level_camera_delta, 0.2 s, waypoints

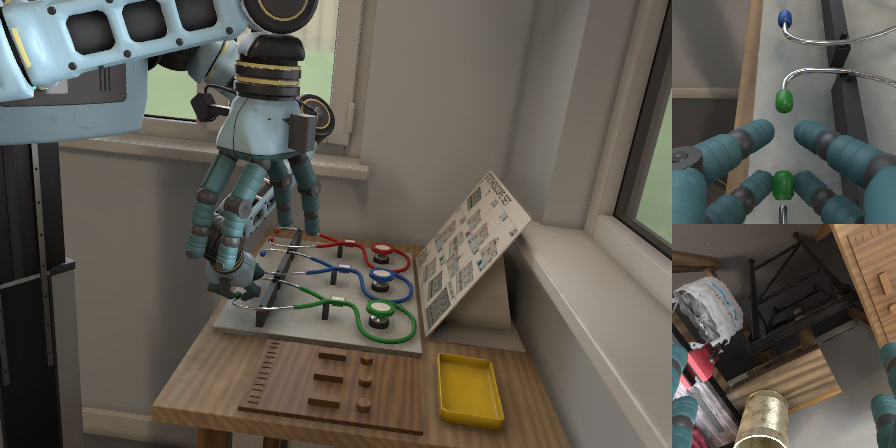R -59 188 521, 0 100 0, 55 0 84, 112, tips 19 -66 131, 19 66 131, -19 66 131, -19 -66 131. L -145 471 994, 6 71 71, 100 0 -9, 11, tips 18 13 131, 19 -14 131, -19 -14 131, -19 14 131. Base. Camera 522, 3 31 95, 100 -9 0

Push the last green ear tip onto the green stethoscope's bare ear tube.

R500501500500500500500 L500500498500501501499t500500501i500500500m500502500r500499500 B500500500
